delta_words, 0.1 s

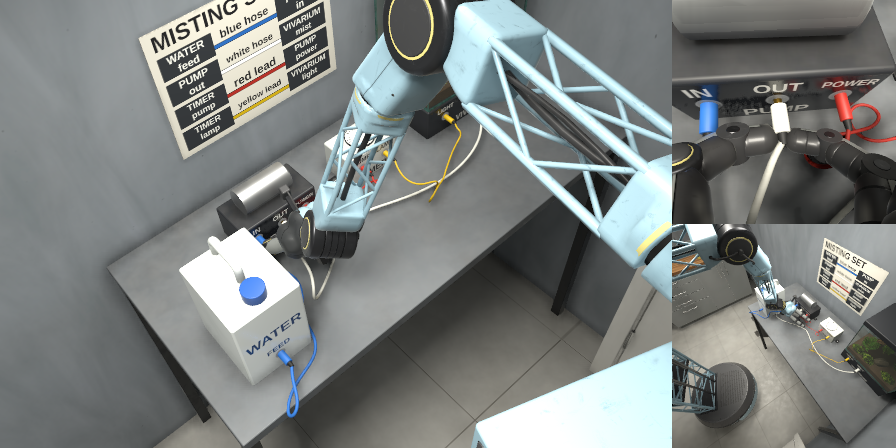R -177 1067 850, -34 72 61, 85 -4 52, 6, tips 0 -18 158, 30 121 160, 0 11 159, -30 120 160. Camera 1106, -6 78 63, 100 8 0

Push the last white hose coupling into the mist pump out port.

R right 0 tipaway 0 close 6t500514492i500492506m500480487r500492506
